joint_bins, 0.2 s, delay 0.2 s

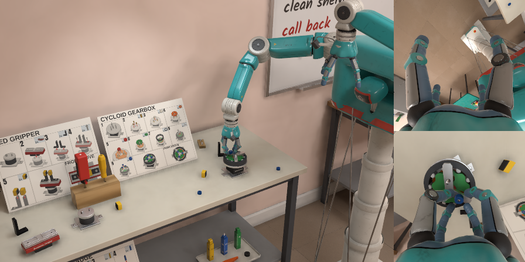R joints 67 63 -106 79 -83 46 -78, 451 -435 106, 0 0 -100, 26 -97 0, 29, tips 0 -21 123, 21 0 123, 0 21 123, -21 0 123. L joints 111 42 -63 85 -64 109 -16, 409 92 607, 0 0 -100, 0 -100 0, 126, tips 0 73 123, 73 0 123, 0 -73 123, -73 0 123. Torso joints 625. Base. Camera 1551 1070 1151, -47 -76 -45, -85 53 -1

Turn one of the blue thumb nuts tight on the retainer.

126 129 131 128 127 128 44 59 128 128 128 128 128 128 128 128 128 128 128 128 128 128 128 128 128 128 128 255 128 128 128 128 128 128 128 128 128 128 128 128 128 128 128 128
